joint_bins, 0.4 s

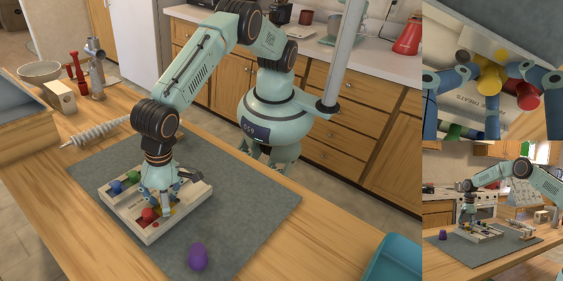R joints -10 47 61 -2 63 12, 621 111 63, 1 0 -100, 100 -2 1, 34, tips 0 -25 146, 22 12 146, -22 12 146. Torso joints 269. Base. Camera 894 508 626, -59 -53 -61, -68 73 3

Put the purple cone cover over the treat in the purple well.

125 123 123 129 135 143 116 128 116 128 139 135 128 117 135 128 128 128 128 128
